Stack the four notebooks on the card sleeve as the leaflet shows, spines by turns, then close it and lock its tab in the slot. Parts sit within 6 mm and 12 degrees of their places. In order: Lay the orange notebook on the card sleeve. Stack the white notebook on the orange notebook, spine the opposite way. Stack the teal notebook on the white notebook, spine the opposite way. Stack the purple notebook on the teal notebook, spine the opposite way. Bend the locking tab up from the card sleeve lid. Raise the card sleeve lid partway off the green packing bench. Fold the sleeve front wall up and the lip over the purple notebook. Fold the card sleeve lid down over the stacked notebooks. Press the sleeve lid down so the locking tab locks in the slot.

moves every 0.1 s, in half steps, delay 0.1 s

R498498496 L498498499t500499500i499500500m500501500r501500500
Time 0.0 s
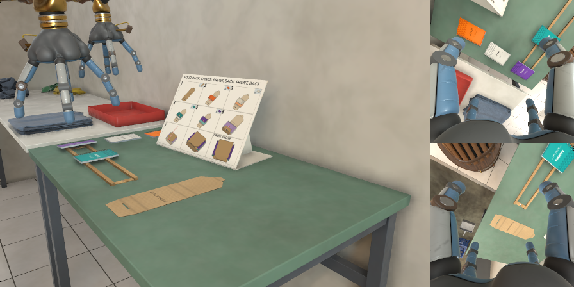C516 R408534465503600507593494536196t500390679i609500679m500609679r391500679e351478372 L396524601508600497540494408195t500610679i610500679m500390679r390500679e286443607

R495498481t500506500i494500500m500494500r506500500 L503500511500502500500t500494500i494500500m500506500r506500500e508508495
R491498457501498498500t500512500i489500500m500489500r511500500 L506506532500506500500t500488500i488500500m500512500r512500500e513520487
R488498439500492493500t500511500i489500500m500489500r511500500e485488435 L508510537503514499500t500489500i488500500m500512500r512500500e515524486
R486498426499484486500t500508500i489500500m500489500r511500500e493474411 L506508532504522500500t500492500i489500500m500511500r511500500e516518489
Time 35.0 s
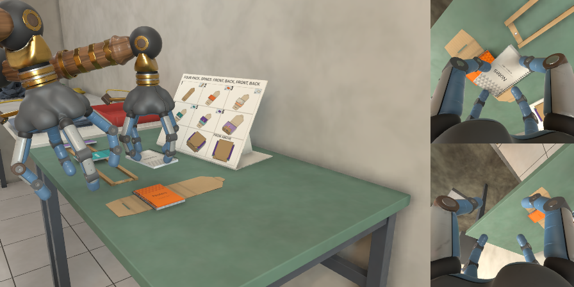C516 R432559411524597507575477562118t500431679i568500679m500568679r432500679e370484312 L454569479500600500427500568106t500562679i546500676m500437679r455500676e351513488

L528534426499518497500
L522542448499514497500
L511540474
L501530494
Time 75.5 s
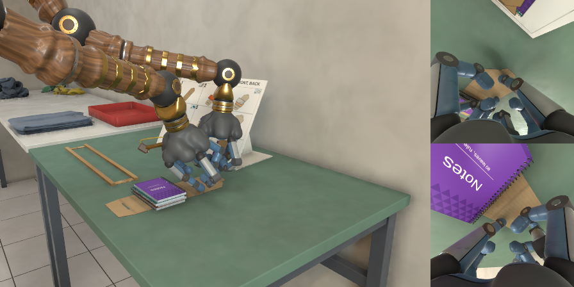C516 R487590469527594521574466557015t500500679i534500632m500534632r466500632e412487374 L496589491487599490581517557015t500500678i534500632m500466632r466500632e405489492

L494504499
Lt500500501
hold
Lt500501501
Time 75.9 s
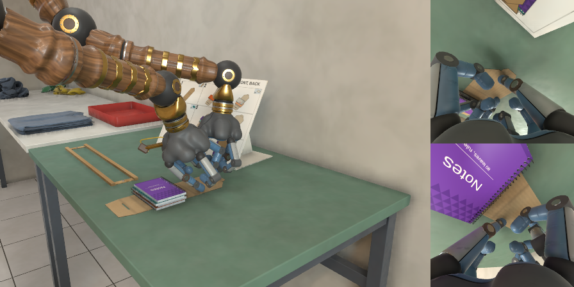C516 R487590469527594521574466557015t500500679i534500632m500534632r466500632e412487374 L496590490486599490581517557013t500498678i534500632m500466632r466500632e405489492

hold
L498490499502500497500
Rt500493503 L503482499505500491500t500502501
L510484506510502487500
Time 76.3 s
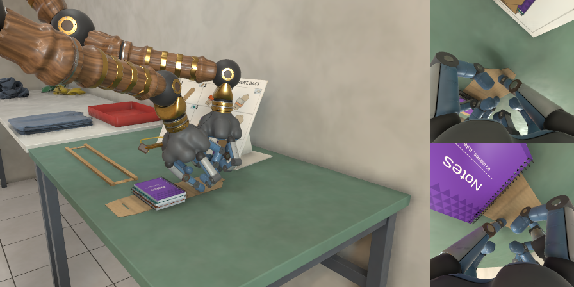C516 R487590469527594521574466557015t500500679i534500632m500534632r466500632e412487374 L496589490488599491581515557014t500499679i534500632m500466632r466500632e404490491

L519492514512502484500
Rt500494503 L524500519511500486500
L522502518508500491500
L518504513503500495500
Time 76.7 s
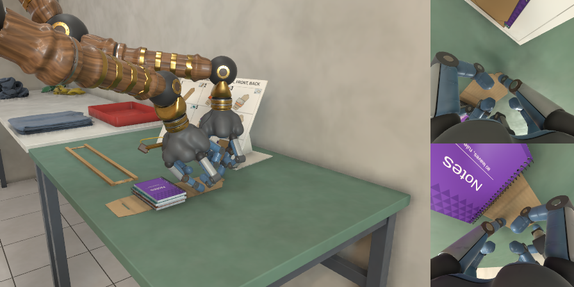C516 R487590469527594521574466557015t500500679i534500632m500534632r466500632e412487374 L501588494498600499582502557015t500500679i534500632m500466632r466500632e400493491

L509508508
L500510504501500498500
L494508499
L486504492
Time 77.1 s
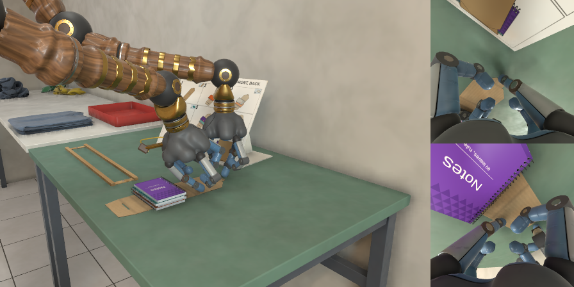C516 R487590469527594521574466557015t500500679i534500632m500534632r466500632e412487374 L503590495500600500582500557014t500500679i534500632m500466632r466500632e402491492

L481502489
L483502490
L488502493
L490502494
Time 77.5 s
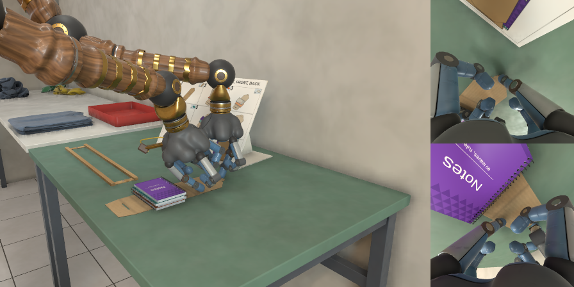C516 R487590469527594521574466557015t500500679i534500632m500534632r466500632e412487374 L501590494500600500582500557015t500500679i534500632m500466632r466500632e399494491

Rt500495503 L488504493
L490504494t500499499
L491504495
L493502496t500497498
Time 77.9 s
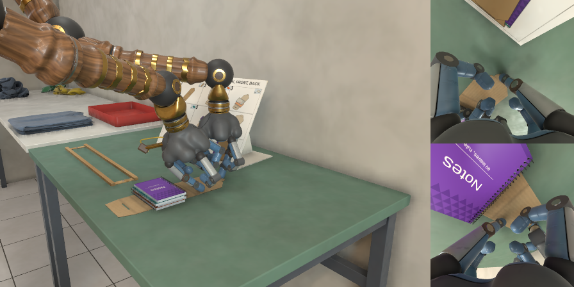C516 R487590469527594521574466557015t500500679i534500632m500534632r466500632e412487374 L500590493501600500582499557017t500503680i534500632m500466632r466500632e397495490

L493498496t500496497
L493496496t500495497
L493492496
L493490496t500495497
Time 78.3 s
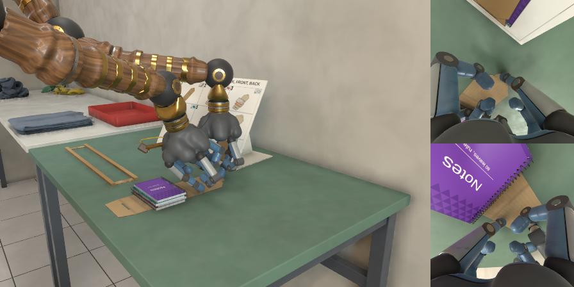C516 R487590469527594521574466557015t500500679i534500632m500534632r466500632e412487374 L500589493500600500582499557019t500505681i534500632m500466632r466500632e397495490

L493490496
L492490493t500494497
L491490492t500490495
L489494491
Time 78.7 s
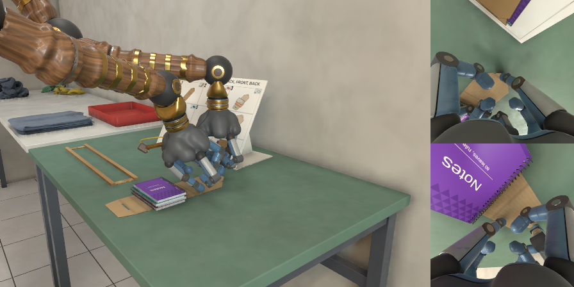C516 R487590469527594521574466557015t500500679i534500632m500534632r466500632e412487374 L499587493500600500582499557020t500505681i534500632m500466632r466500632e396496490

L489496491t500492496
Rt500495502 L493496496t500492496
L501494503
L511494509t500501500
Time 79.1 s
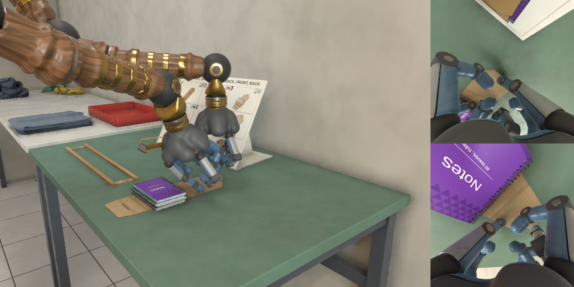C516 R487590469527594521574466557015t500500679i534500632m500534632r466500632e412487374 L498586492500600500582500557010t500495676i534500632m500466632r466500632e395496490

L516498512t500505503
L513506513
L510510511t500503502
L504512505
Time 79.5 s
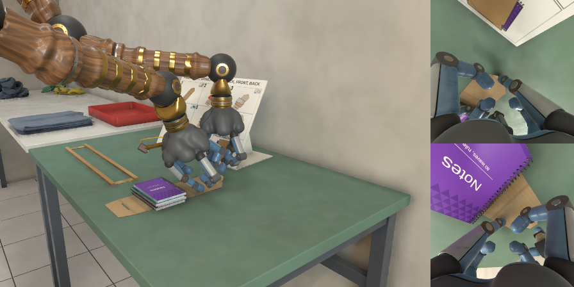C516 R487590469527594521574466557016t500499679i534500632m500534632r466500632e412487374 L502587494500600500582500557014t500499679i534500632m500466632r466500632e399494491

Rt500496502 L500512500
L493504496
Rt500497502 L488496493
L485492491
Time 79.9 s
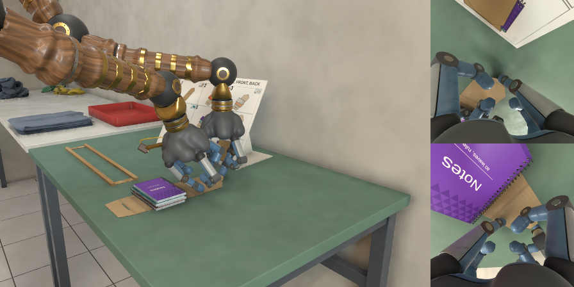C516 R487590469527594521574466557016t500499679i534500632m500534632r466500632e412487374 L502589494500600500582500557014t500500679i534500632m500466632r466500632e400493491

L485494491
L486496489498500503500
L486500489495500509500
L486502492490500513500
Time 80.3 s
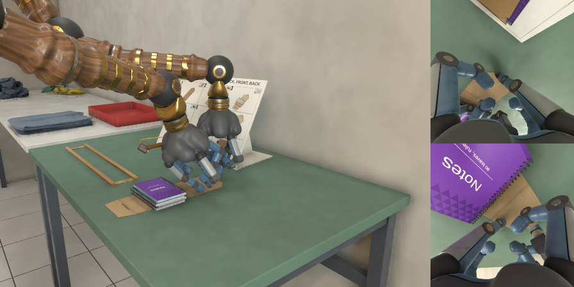C516 R487590469527594521574466557015t500500679i534500632m500534632r466500632e412487374 L499587492498600499582502557015t500500679i534500632m500466632r466500632e397495491

L490504494489500514500
L490506494489500514500t500500499
Rt500497502 L490506494491500511500
L490506497496500507500
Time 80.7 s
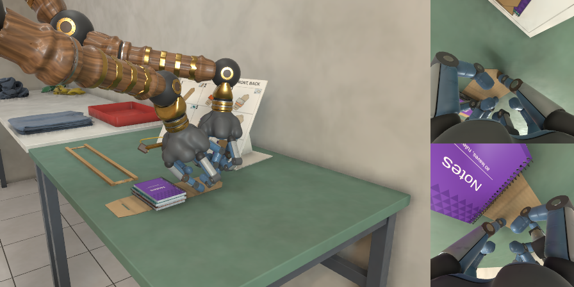C516 R487590469527594521574466557015t500500679i534500632m500534632r466500632e412487374 L496589490488599491581515556015t500501679i534500632m500466632r466500632e403490492

L492508498t500498499
Rt500495502 Lt500498499
Lt500500501
Lt500499500
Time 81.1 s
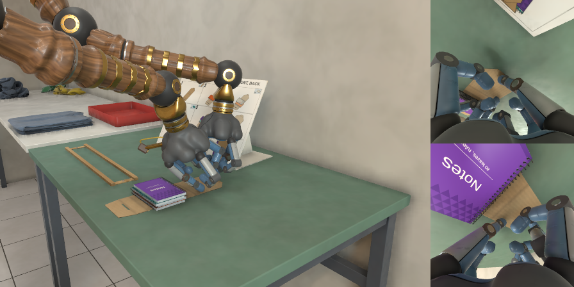C516 R487590469527594521574466557015t500500679i534500632m500534632r466500632e412487374 L496590490486599490581517556013t500498677i534500632m500466632r466500632e406489492

Rt500496502 Lt500501501
R497498498 Lt500503501
R490484494e502496485 L497494501502500497500t500503502
R479466485e497498466 L499486502506498490500t500504502e478516487
R460450469t500501500e484504446 L504482505511498486500t500503502
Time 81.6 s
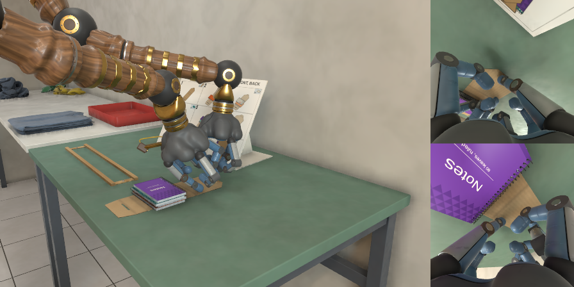C516 R486589468527594521575466557018t500497680i534500632m500534632r466500632e412487372 L496589490487599491581516556013t500499678i534500632m500466632r466500632e404490492

R442448458499500502500t500503499e474508435 L509484508512500484500
R430460450496500507500t500503498 L511494509510500487500t500499500
R422476448494500510500 L510504511508500491500
R418488450493500512500t500501499 L508510507t500499499
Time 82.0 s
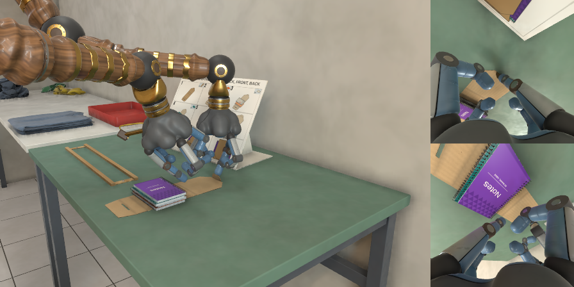C516 R477579461527594520575466557017t500498680i534500632m500534632r466500632e405489358 L498587492497600497582504557016t500502680i534500632m500466632r466500632e398494490

R414496453491500511500e469506458 L502512504
R413502454491500511500e473504460 L501510503501500498500
R414506453491500511500e471504464 L496508502
R424522456492500509500e471506471 L496504500
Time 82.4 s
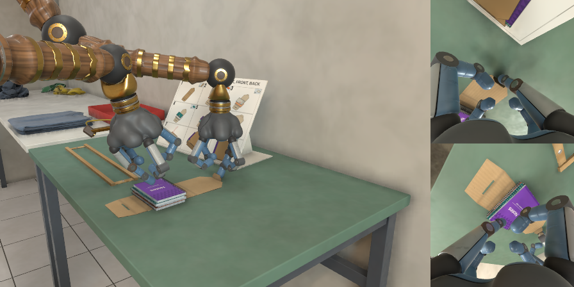C516 R458577450520597516577475559015t500500678i534500632m500534632r466500632e396492346 L500589493499600500582501558015t500500679i534500632m500466632r466500632e399494490

R437536464493500508500e475508480 L496502500
R458542477e484508492
R479536488
R491530495
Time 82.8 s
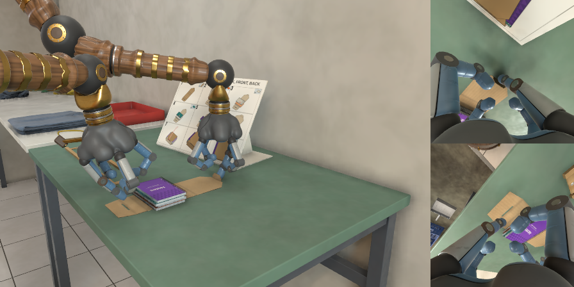C516 R442584441515598511578481560015t500500678i534500632m500534632r466500632e389493341 L500590493500600500582500558014t500500678i534500632m500466632r466500632e398494490

R497522498
R499514502 Lt500501501
R499510502
R497506501 Lt500502501
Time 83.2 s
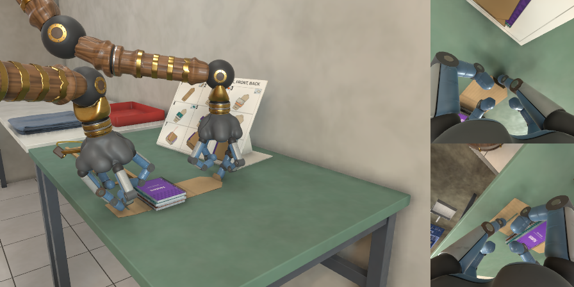C516 R441589441514598511578482560015t500500678i534500632m500534632r466500632e388494342 L500590493500600500582500558014t500499678i534500632m500466632r466500632e398494490

Lt500502501
hold
Rt500498501 Lt500502501
Rt500498502
Rt500497502 L492502498
